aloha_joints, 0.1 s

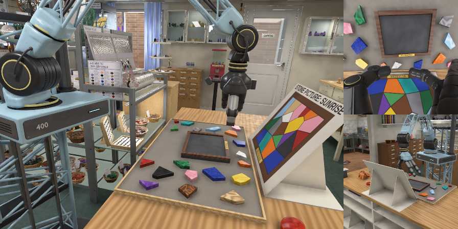R joints -24 32 5 99 1 48 -74, 653 333 142, -2 6 -100, -21 98 6, 42, tips 0 -36 159, 30 124 157, 0 29 160, -30 120 161. Torso joints 527. Camera 797 -408 383, -44 85 -30, 88 47 4
[-0.426, 0.558, 0.083, 1.729, 0.019, 0.845, -1.296, 0.28, 0.000, -0.036, 0.159, 0.030, 0.124, 0.157, 0.000, 0.029, 0.160, -0.030, 0.120, 0.161, 0.527]

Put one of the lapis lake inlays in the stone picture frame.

[-0.449, 0.618, 0.093, 1.677, 0.012, 0.828, -1.282, 0.22, 0.000, -0.032, 0.157, 0.030, 0.123, 0.158, 0.000, 0.022, 0.157, -0.030, 0.123, 0.158, 0.527]
